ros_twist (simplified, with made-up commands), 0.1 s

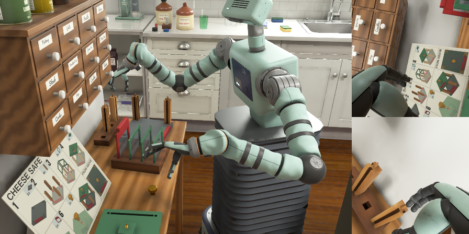R 590 -323 933, 0 0 -100, 99 -17 0, 42, tips 13 11 104, 17 66 105, 3 67 105. L 543 351 939, 69 16 -71, -64 58 -50, 81, tips 13 10 103, 18 -89 104, 3 -90 105. Base. Camera 712 1263 1583, -22 -86 -45, -97 24 0

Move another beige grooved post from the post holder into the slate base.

right_twist: {linear: {x: 0.092, y: -0.001, z: -0.010}, angular: {x: 0.06, y: 0.06, z: -0.85}}
right_gripper: {position: 0.042}
right_thumb: {thumb_x: 0.000, thumb_y: 0.000, thumb_z: 0.000}
right_index: {index_x: 0.000, index_y: 0.000, index_z: 0.000}
right_middle: {middle_x: 0.000, middle_y: 0.000, middle_z: 0.000}
left_twist: {linear: {x: 0.000, y: 0.000, z: 0.000}, angular: {x: 0.00, y: 0.00, z: 0.00}}
left_gripper: {position: 0.081}
left_thumb: {thumb_x: 0.000, thumb_y: 0.000, thumb_z: 0.000}
left_index: {index_x: 0.000, index_y: 0.000, index_z: 0.000}
left_middle: {middle_x: 0.000, middle_y: 0.000, middle_z: 0.000}
cmd_vel: {linear: {x: 0.000, y: 0.000}, angular: {z: 0.00}}
